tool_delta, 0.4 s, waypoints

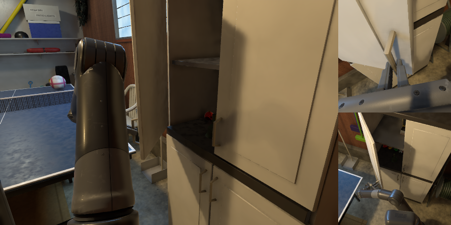R -153 343 778, 88 44 16, 18 0 -98, 12. Camera 1362, -1 32 95, 100 2 0

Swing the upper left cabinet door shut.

R541538585499499501488
